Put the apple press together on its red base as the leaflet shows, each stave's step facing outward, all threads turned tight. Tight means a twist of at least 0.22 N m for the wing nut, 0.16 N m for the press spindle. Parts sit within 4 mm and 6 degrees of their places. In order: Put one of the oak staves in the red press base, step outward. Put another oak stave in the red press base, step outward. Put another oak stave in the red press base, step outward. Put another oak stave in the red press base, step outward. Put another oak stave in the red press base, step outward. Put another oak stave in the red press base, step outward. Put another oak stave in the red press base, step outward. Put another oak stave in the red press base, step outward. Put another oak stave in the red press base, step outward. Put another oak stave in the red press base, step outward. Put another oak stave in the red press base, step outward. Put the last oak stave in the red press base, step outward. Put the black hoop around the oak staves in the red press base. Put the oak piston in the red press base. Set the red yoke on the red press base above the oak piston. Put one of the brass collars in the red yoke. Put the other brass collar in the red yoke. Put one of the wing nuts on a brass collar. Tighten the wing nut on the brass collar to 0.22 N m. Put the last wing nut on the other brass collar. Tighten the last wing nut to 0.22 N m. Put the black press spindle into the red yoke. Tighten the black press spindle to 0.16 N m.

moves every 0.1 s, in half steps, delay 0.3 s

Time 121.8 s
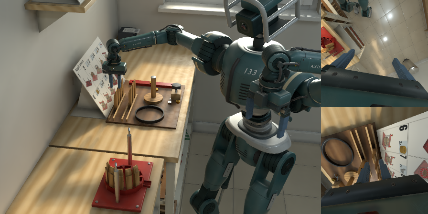C531 R450754713500600500401500516028e523689727 L581671505500600500559500420110e655630514

hold
hold
R500516500498500503500
R500534500498498506500
R499546502
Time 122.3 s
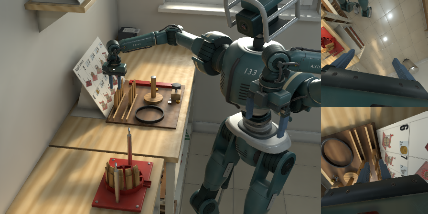C531 R450755713500600500401500516028e522689727 L581671505500600500559500420110e655630514

R498548499499500502500
R498544499e486482495
R500536500500500500472e486476495
R500522500e491484496
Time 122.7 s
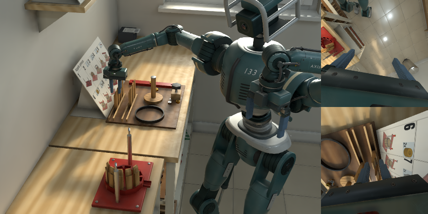C531 R450763712498600499401498515028e522689727 L581671505500600500559500420110e655630514

R500510500e492494497
hold
R500502500
hold
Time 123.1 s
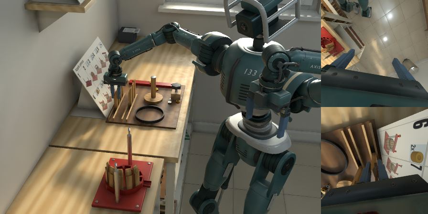C531 R450768713498600499401498515014e519685726 L581671505500600500559500419110e655630514

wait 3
R501476498
R500450493
R501442473
R502452448
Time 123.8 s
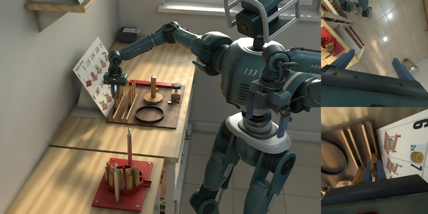C531 R450768713498600499401498515013e520685726 L581671505500600500559500420110e655630514

R503470414
R503484387
R504492372
R503492371
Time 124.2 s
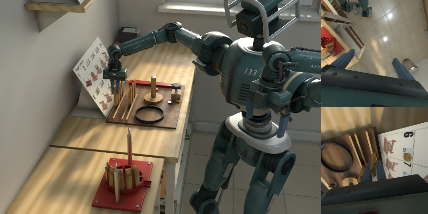C531 R450757705497600499401497515013e520685726 L581671505500600500559500420110e655630514

R504492370
R504490370498500499500
R506490371
R504492372e435474430 Le500500500
